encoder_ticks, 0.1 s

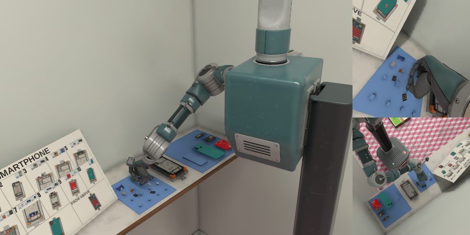R joints 73 24 -117 91 29 -64 108, 550 -37 889, 0 0 -100, 98 -18 0, 0, tips 17 35 106, 19 55 109, 7 45 64, -10 42 57, -22 41 52. Torso joints 860. Base. Camera -190 711 1630, 54 -74 -41, -82 -57 -5
2882,2321,719,3089,2377,1324,3281,0,17,35,106,19,55,109,7,45,64,-10,42,57,-22,41,52,860,0,0,2048

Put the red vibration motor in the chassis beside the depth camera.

2898,2393,705,3091,2372,1386,3250,1,18,40,104,20,52,106,7,45,65,-10,41,58,-21,40,53,861,0,0,2048
